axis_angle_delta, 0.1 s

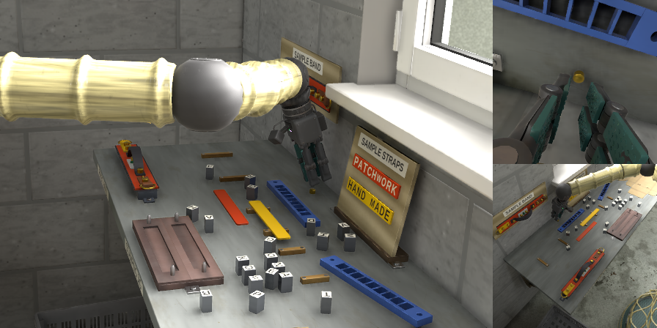R 929 -143 48, 34 -4 -94, 15 99 0, 22. Camera 88 -1552 612, 41 86 -32, 91 -42 4

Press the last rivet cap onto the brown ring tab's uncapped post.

position: 0.4 -0.2 -1.2
